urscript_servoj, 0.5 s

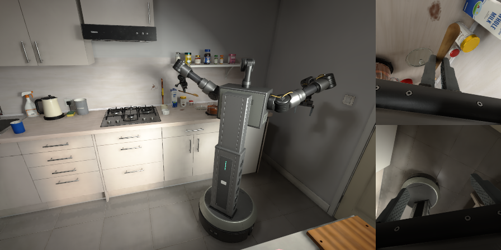R joints 120 40 -127 88 -75 23 134, 564 -386 1077, 0 0 -100, 0 -100 0, 110. L joints 30 130 -55 101 -33 18 59, 306 764 1161, 48 22 -85, 45 77 45, 11. Torso joints 776. Base. Camera -1308 -430 1618, 75 53 -40, 58 -81 1
servoj([2.0993, 0.6910, -2.2082, 1.5336, -1.3056, 0.4088, 2.3389]) # right
rq_move(0) # right
servoj([0.5183, 2.2615, -0.9515, 1.7593, -0.5778, 0.3174, 1.0248]) # left
rq_move(230) # left
set_torso([0.776])
set_base([0.000, 0.000, 0.0000])

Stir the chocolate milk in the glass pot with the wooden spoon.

servoj([2.0982, 0.6925, -2.2079, 1.5355, -1.3044, 0.4077, 2.3399]) # right
servoj([0.1369, 2.2862, -0.6877, 1.5430, -0.3584, 0.6695, 0.2167]) # left
rq_move(255) # left
set_torso([0.777])
set_base([0.000, 0.000, -0.0002])
